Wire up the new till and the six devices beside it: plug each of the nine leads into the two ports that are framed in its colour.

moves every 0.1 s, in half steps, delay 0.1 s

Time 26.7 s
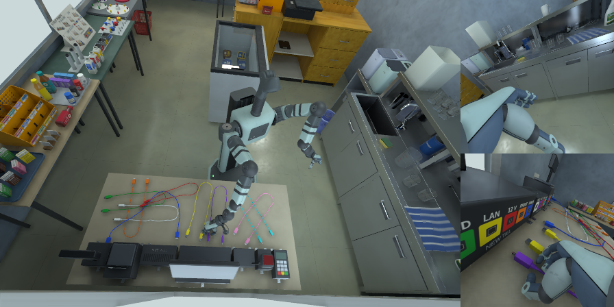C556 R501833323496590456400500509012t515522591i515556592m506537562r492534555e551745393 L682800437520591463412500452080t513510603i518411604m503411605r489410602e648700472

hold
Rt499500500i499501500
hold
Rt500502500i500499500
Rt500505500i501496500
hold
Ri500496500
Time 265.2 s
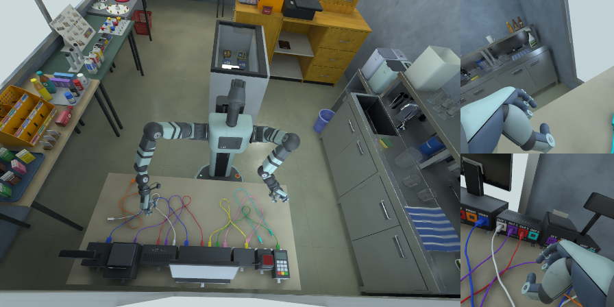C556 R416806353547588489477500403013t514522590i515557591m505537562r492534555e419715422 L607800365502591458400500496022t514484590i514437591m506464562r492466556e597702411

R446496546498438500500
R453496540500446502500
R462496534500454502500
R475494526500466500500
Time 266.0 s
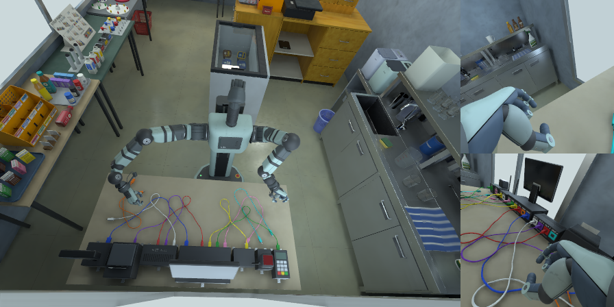C556 R401805365544588516535500406013t514522590i515557591m505537562r492534555e407734427 L607800365502591458400500496022t514484590i514437591m506464562r492466556e598702411

hold
R503498504
B500499500
B497491496
B492478490
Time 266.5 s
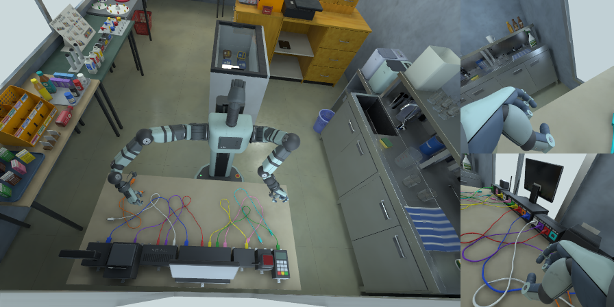C556 R401805365544588516535500406013t514522590i515557591m505537562r492534555e407734427 L607800365502591458400500496022t514484590i514437591m506464562r492466556e597702411

R495500505500500500500 B487465486
R489504506 B484459483
B484460483
B488469486
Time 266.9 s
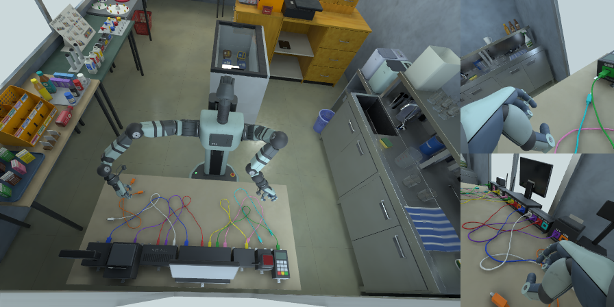C556 R376806379545588514530500405013t514522590i515557591m505537562r492534555e387734440 L582799368500591457400501502022t514484590i514437591m506464562r492466556e576702413

B494483493
hold
hold
hold
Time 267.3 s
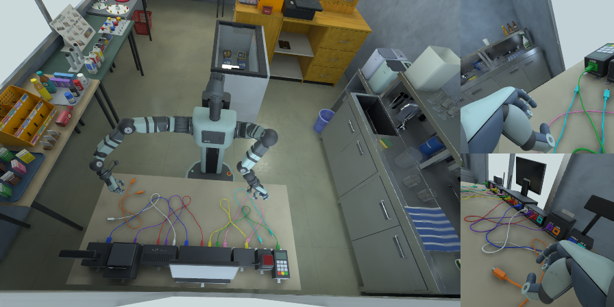C556 R372805381545588514529500404013t514522590i515557591m505537562r492534555e382733442 L578800368499591458400500503022t514484590i514437591m506464562r492466556e572702414

hold
hold
hold
hold
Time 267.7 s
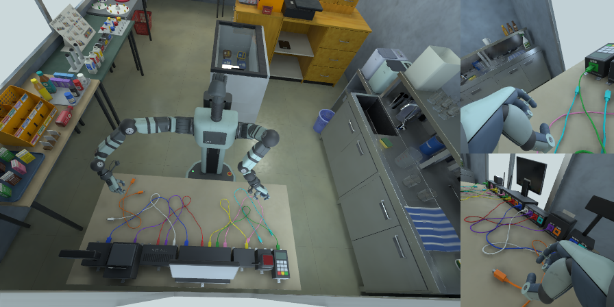C556 R371806382545588513529500404013t514522590i515557591m505537562r492534555e382734443 L577799368499591458400501503022t514484590i514437591m506464562r492466556e571702414

hold
hold
R503500504
R505508505496500499500t500501500i500498500
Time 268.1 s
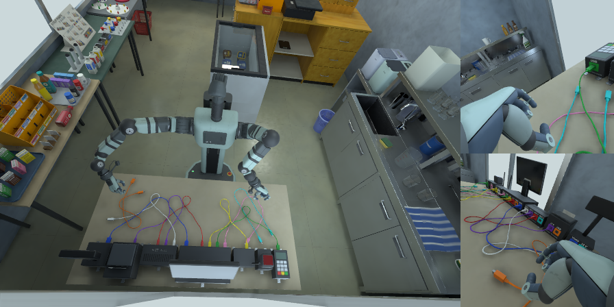C556 R372806381545588514529500404013t514522590i515557591m505537562r492534555e382734443 L578800368499591458400500503022t514484590i514437591m506464562r492466556e571702414

R511518506493500497500t500506499i500494498m500500499r500500499
R520534508489500496500t500502500i500498499m500500501r499500500
R528548508484500493500t500500501i500501501r500500501
R531556510480500492500m500500501r500500501
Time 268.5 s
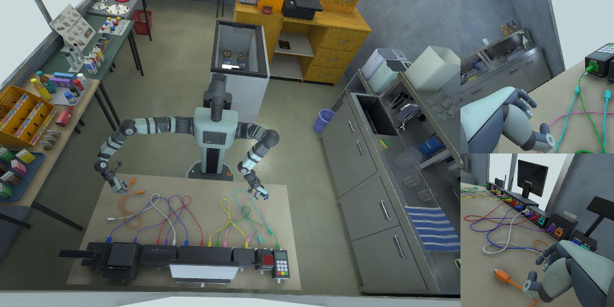C556 R375812382547588508529493405008t515525590i515554590m505537562r491534555e382736443 L577800368499591458400500503022t514484590i514437591m506464562r492466556e571702414

R531558510478498492500i500502501
R529556510482498493500t500499500
R526552509485500495500
R520544506489500496500
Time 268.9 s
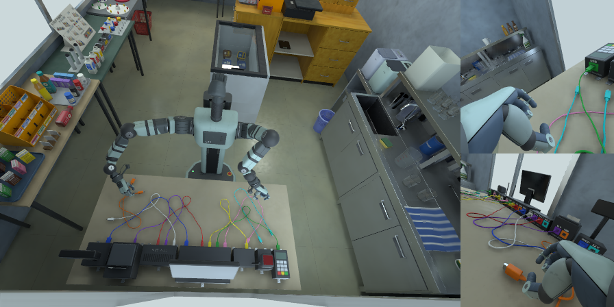C556 R381825383553585496529478407011t514523591i515556592m505537563r492534556e379746446 L577800368499591458400500503022t514484590i514437591m506464562r492466556e571702414

R511534504493500497500
R505522503
R503510504t500502500i500498500
R501502504t500505500i500495500
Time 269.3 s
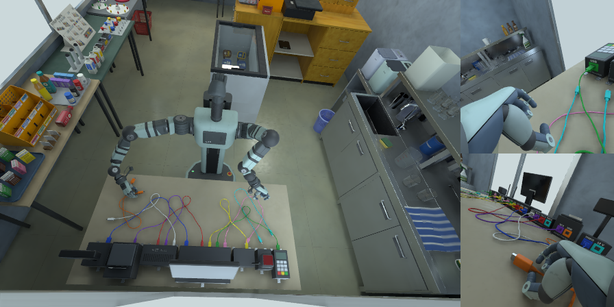C556 R383832384554584492529473408011t515523590i515556592m505537563r492534556e378755447 L577800368499591458400500503022t514484590i514437591m506464562r492466556e571702414

R503502504
Ri500495500
Ri501495500
Rt499502500i501495500
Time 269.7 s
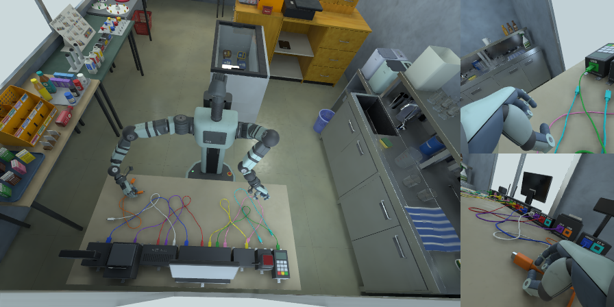C556 R383832384554584493529473408004t516527591i515550592m505537563r492534556e378755447 L577800368499591458400500503022t514484590i514437591m506464562r492466556e571702414

Rt499502500i501495500
Rt499503500i501495500
Rt498504500i500495500
Rt499504500i500499500
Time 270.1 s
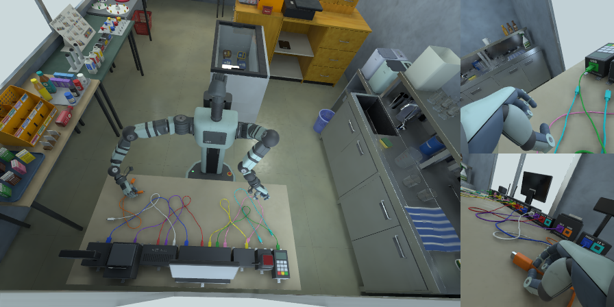C556 R383832384554584493529473408000t516529591i516545592m505537563r492534556e378755447 L577800368499591458400500503022t514484590i514437591m506464562r492466556e571702414

Rt499503498i500496498r500500499
Rt500508495i502491494m500500498r500500498
Rt501513492i503486491m500500497r500500497
Rt501514492i503486491
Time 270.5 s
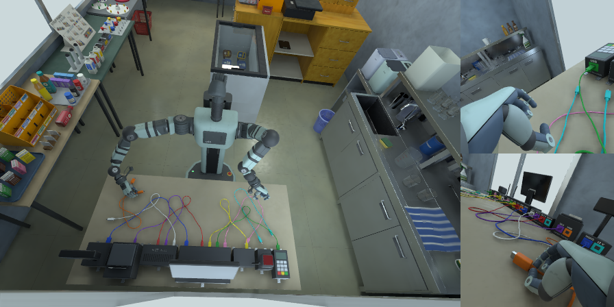C556 R383832384554584493529473408000t516530590i516544592m505537561r492534554e378755447 L577800368499591458400500503022t514484590i514437591m506464562r492466556e571702414

Rm500500497r500500498
R511496504506500501500m500500497r500500498
R518494507515500503500r500500498
R525490511526500507500t500512493i502488492m500500497r500500498
